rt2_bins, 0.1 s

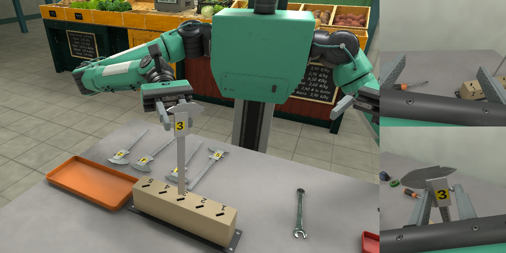R 632 -107 1134, 80 57 -19, 58 -81 1, 35. L 567 245 1153, 84 -52 -14, -52 -85 2, 110. Camera 1086 64 1406, -82 -26 -50, -30 95 0

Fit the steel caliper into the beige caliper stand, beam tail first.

0 129 127 126 130 128 128 255 128 128 128 128 128 128 0
